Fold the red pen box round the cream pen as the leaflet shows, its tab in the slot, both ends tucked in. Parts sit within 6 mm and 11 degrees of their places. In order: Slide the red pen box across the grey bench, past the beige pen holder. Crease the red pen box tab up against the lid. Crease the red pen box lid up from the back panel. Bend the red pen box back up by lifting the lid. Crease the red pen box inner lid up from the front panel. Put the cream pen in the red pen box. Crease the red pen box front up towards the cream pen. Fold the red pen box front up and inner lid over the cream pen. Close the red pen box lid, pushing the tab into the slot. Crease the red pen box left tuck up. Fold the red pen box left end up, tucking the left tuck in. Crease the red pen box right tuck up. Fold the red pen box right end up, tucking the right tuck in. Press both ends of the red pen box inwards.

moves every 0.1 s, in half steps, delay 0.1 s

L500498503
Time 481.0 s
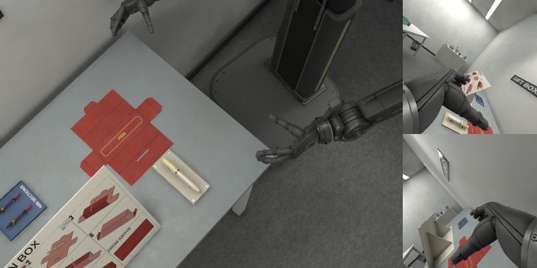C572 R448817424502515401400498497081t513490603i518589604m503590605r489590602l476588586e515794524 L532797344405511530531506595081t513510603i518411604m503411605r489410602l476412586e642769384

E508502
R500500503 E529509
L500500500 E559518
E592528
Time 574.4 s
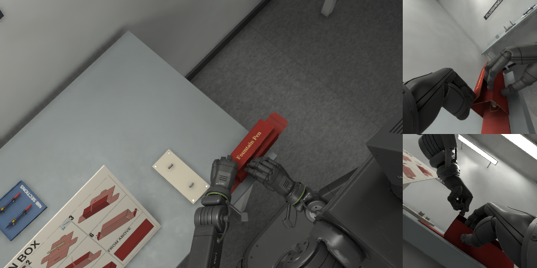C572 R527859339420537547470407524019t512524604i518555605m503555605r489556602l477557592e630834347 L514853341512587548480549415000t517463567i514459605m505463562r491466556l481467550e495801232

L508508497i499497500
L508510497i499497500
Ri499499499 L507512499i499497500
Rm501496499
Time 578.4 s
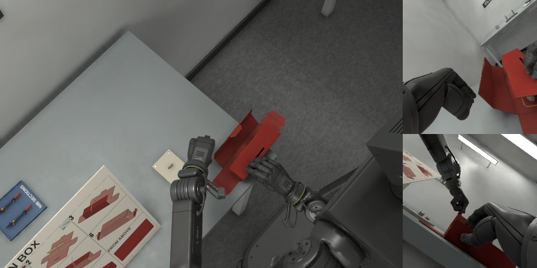C572 R527859339420537547470407524018t513524605i518554605m503555605r489555602l477557592e630834347 L499849352509592537479538410000t517463567i514460605m505463562r491466556l481467550e492804243

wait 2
Rr501499500
R503500500m501493497
hold
Rt501502499
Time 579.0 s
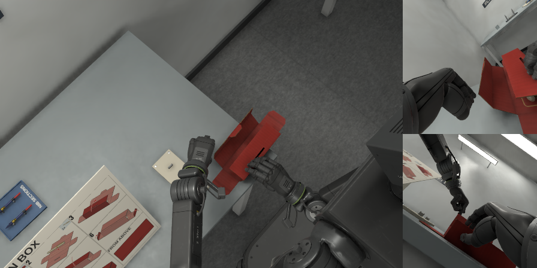C572 R527859339420537547470407524018t513524605i518554605m503555605r490555602l477557592e630834347 L499848352509592537479538410000t517463567i514460605m505463562r491466556l481467550e492804243

hold
R500500500t500503499r499500500
Ri500499500
Rm499494498r499501500 L510502496
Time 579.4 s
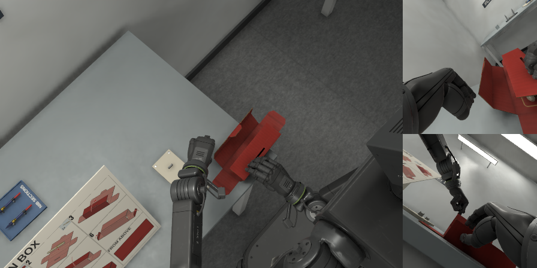C572 R528859339420537547471407524018t513524604i518554605m504554605r490554602l477557592e630834347 L499849352509592537479538410000t517463567i514460605m505463562r491466556l481467550e492804243

L523506492503500500500
Ri500500499 L518504493
Rt500503499 L499496501
Rm500494499 L486490508500500500500
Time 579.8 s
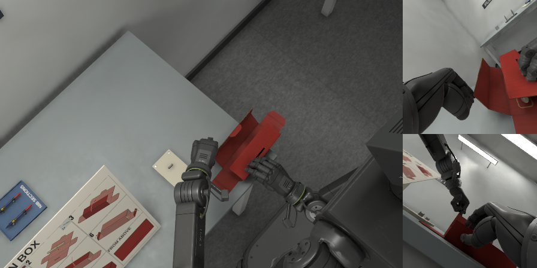C572 R527859339420537546470407524018t513524604i518554605m503554605r489555602l477557592e630834347 L501849351509592538479539410000t517463567i514460605m505463562r491466556l481467550e493805242

Ri500501501
hold
hold
Rm501494498
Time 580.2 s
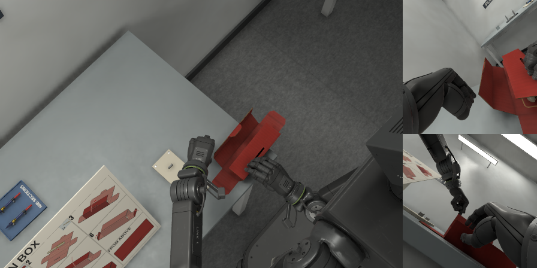C572 R527859339420537546470407524017t513525604i518555606m503554606r489555602l477557592e630834347 L499848352509592538479539410000t517463567i514460605m505463562r491466556l481467550e492804243

Rt500501500
hold
Rt499501500
Rm500495497
Rt499501500
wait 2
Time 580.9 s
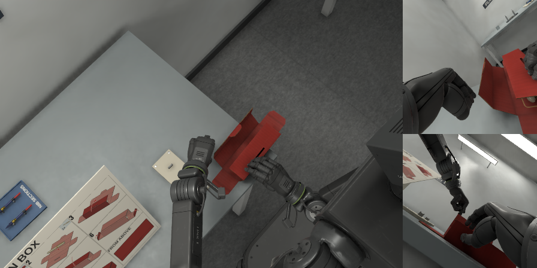C572 R527859339420537547471407524017t513525604i518555606m503554605r489555602l477557592e630834347 L499848352509592538479539410000t517463567i514460605m505463562r491466556l481467550e492804243

Rt499501500 L494508477510498496500
L489516452520496492500
L505532425527492487500
L533546414530490487500
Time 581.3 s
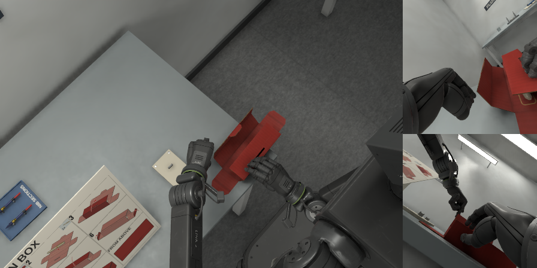C572 R527859339420537546471407524018t513524604i518555606m503555605r489555602l477557592e630834347 L498849350511590542480543412000t517463567i514460605m505463562r491466556l481467550e493803240

Rt499500500 L563560418531490486500
Rm500495499 L579566432531490486500
L575564454531490486500
L561554473530490487500
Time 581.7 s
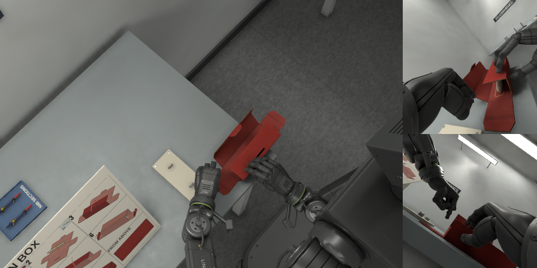C572 R527859339420537547471407524018t512524605i518555606m503554605r489555602l477557592e630834347 L506858337516580557489559420000t517463567i514460605m505463562r491466556l481467550e510812227

L537542489523492492500
L518530496
L506524500
Rt500501500 L501518501
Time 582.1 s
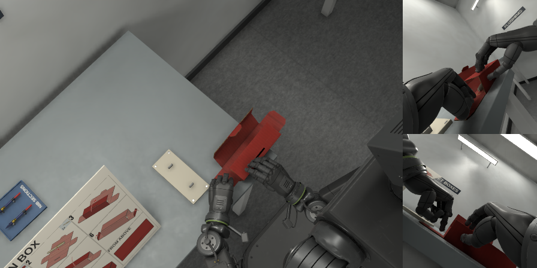C572 R528859339420537546471407524018t512524605i518555606m503554605r489555602l477557592e630834347 L514865334518570569496570429000t517463567i514460605m505463562r491466556l481467550e530821226

Rt501500500 L501512501
hold
Li500502499
hold
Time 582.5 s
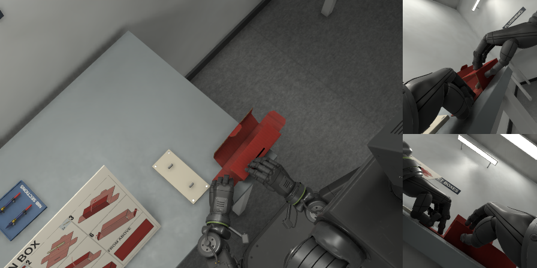C572 R528859338420537547471407523018t513524605i518555606m503554605r489555602l477557592e630834347 L514867333517570569496571430000t517463567i514457605m505463562r491466556l481467550e531822227

Rm501496498
Li500502499
R501498501494500494500 Li501504499
R501490501486500483500 Li501505499
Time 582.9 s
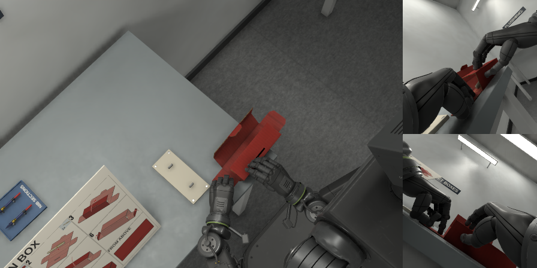C572 R528859339420537547471407523018t513524605i518555606m504554605r489555602l477557592e630834347 L514867333517570569496571430000t517463567i514457605m505463562r491466556l481467550e531822227

R506482497483498477500t499500500
R511480494486498483500
R517482489m499497499 Li501506498
R524490485m499498500 Li501507498
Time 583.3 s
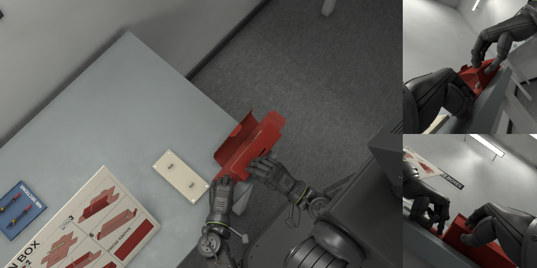C572 R528857338424548543462413530017t512524605i518555606m504553604r489555602l477557592e634833346 L514867333517570569496571430000t517463567i514457605m505463562r491466556l481467550e531822227

R527496479
R531502477m500501501 Li501507497
R533506476m500503501
R535508473 Li501507497
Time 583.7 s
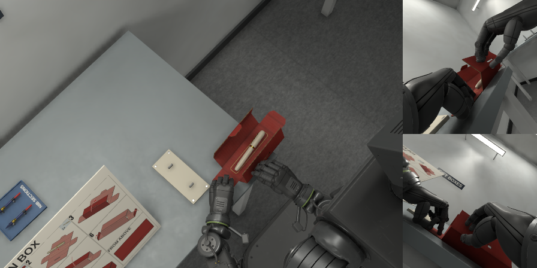C572 R533856335424550542461413531017t512524605i518555606m503551604r489555602l477557592e638832345 L514867334517570569496571430000t517463567i514458605m505463562r491466556l481467550e531822227

R531496477494498494500m500503501 Li501509497
R523470486484498484500
R510438499476496476500 Li502510496
R500410511470494470500 Li501508497
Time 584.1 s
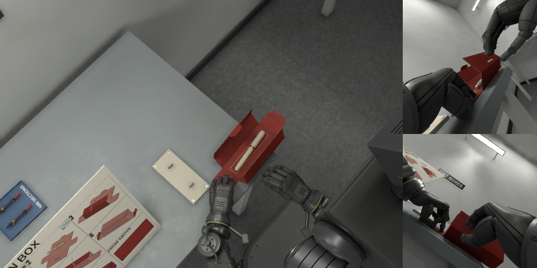C572 R538856331425553540458416533018t512524605i518555606m503554605r489555602l477557592e643831344 L514867334517570569496571430000t517463567i514458605m505463562r491466556l481467550e531822227

R486402531469494469500
R469410556469494469500 Li501508497
R452432576470494470500e467514507
R440456590469492472500e433524541
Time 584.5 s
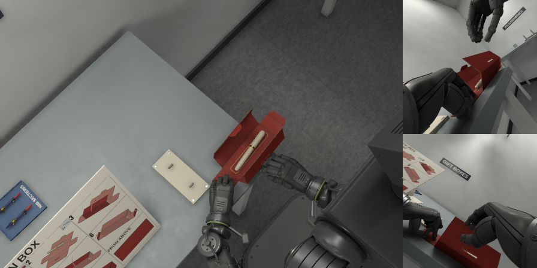C572 R537842335436572527443432546018t512524605i518555606m503555605r489555602l477557592e649829339 L514867334517570569496571430000t517463567i514459605m505463562r491466556l481467550e531822227

R433476595468492470500e412528568 Li502509497
R430490597469492469500e399522583
R435498593468492467500
R440504585468492467500
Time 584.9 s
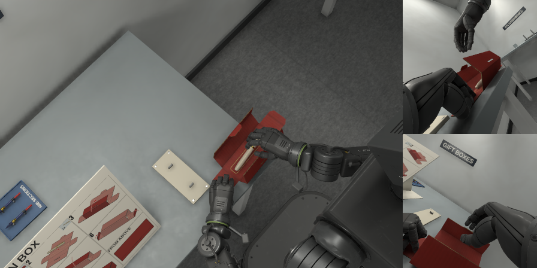C572 R526837350449585511431452554018t512524605i518555606m503555605r489555602l477557592e636833348 L514867334517570569496571430000t517463567i515459605m505463562r491466556l481467550e531822227

R449506573468492467500 Li500509496
R457506559468492467500
R469504542473494473500
R483500523 Li502510496
